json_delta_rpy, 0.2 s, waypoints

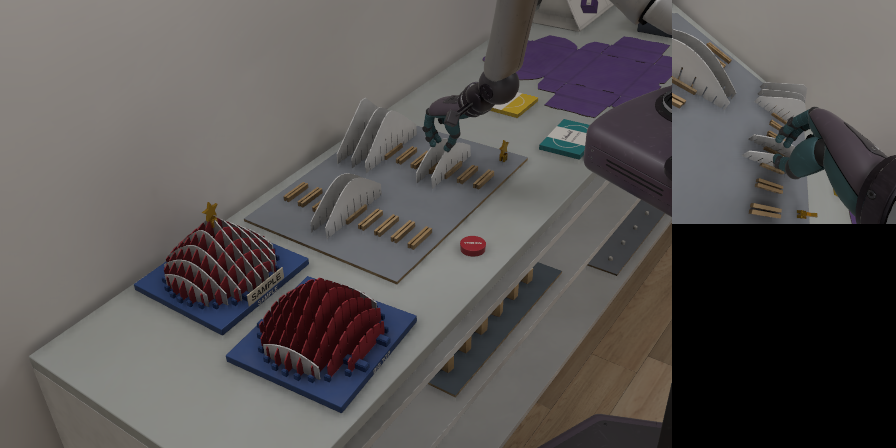R 588 111 118, 20 -8 -98, 95 24 17, 17, tips 15 31 124, 24 63 125, 6 63 125, -10 40 66, -21 39 60. Base. Camera -657 1034 997, 73 -38 -57, -51 -86 -7

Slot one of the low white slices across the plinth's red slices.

{"arm": {"position": {"x": 25.0, "y": -36.9, "z": -7.8}, "rotation": {"roll": -1.0, "pitch": 0.0, "yaw": 7.5}, "thumb": {"thumb_x": 0.0, "thumb_y": 0.4, "thumb_z": -0.1}, "index": {"index_x": 0.0, "index_y": 0.1, "index_z": 0.0}, "middle": {"middle_x": 0.0, "middle_y": -0.1, "middle_z": 0.0}, "ring": {"ring_x": -0.1, "ring_y": -0.3, "ring_z": -0.8}, "little": {"little_x": 0.3, "little_y": -0.1, "little_z": 0.1}}, "base": {"forward": -0.1, "left": 0.0, "turn_left": 0.0}}
